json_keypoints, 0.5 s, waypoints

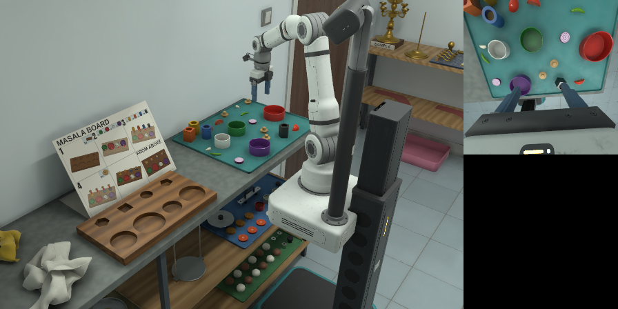R 481 -210 218, 0 0 -100, 0 -100 0, 84. Base. Camera -558 1334 1043, 52 -68 -52, -79 -61 1
{"arm": {"points": [481.5, -209.6, 337.9, 481.1, -157.8, 217.8, 481.1, -261.9, 218.0]}, "base": [0.0, 0.0, 0.000]}

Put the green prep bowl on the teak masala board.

{"arm": {"points": [590.9, -226.3, 201.3, 591.0, -205.8, 81.3, 591.0, -247.4, 81.4]}, "base": [-0.1, 0.0, 0.000]}
